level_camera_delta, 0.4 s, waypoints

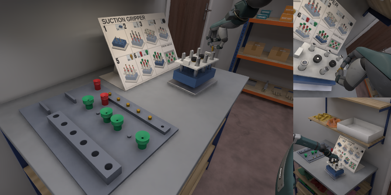R 288 196 708, -2 100 4, -33 -5 94, 1, tips 18 34 106, 18 56 108, 6 44 63. Base. Camera 365, 3 54 84, 100 -5 0

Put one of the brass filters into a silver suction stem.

R515500523501504500499t500504498i501495498m500500500
